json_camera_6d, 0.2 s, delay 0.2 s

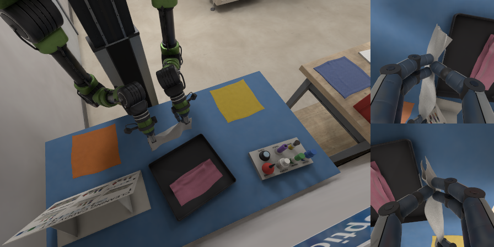R -151 56 799, 3 47 88, -46 -78 43, 0, tips 0 -7 143, 12 7 145, -12 7 145. L -16 -18 834, 2 47 88, 58 71 -39, 0, tips 0 6 143, 12 -6 145, -12 -7 146. Base. Camera 1738, -3 -47 -88
{"right": {"position": [-0.151, 0.056, 0.799], "rotation": [-0.886, 0.422, -0.194, -0.464, -0.776, 0.427], "gripper": 0.000, "thumb": [0.000, -0.007, 0.143], "index": [0.012, 0.007, 0.145], "middle": [-0.012, 0.007, 0.145]}, "left": {"position": [-0.016, -0.018, 0.834], "rotation": [0.814, -0.522, 0.256, 0.581, 0.713, -0.393], "gripper": 0.000, "thumb": [0.000, 0.006, 0.143], "index": [0.012, -0.006, 0.145], "middle": [-0.012, -0.007, 0.146]}, "base": [0.000, 0.000, 0.000]}

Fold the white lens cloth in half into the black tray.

{"right": {"position": [-0.151, 0.057, 0.799], "rotation": [-0.885, 0.422, -0.194, -0.464, -0.777, 0.426], "gripper": 0.000, "thumb": [0.000, -0.004, 0.142], "index": [0.012, 0.004, 0.144], "middle": [-0.012, 0.005, 0.144]}, "left": {"position": [-0.015, -0.018, 0.834], "rotation": [0.814, -0.522, 0.255, 0.581, 0.714, -0.392], "gripper": 0.000, "thumb": [0.000, 0.003, 0.142], "index": [0.012, -0.004, 0.144], "middle": [-0.012, -0.003, 0.144]}, "base": [0.000, 0.000, 0.000]}
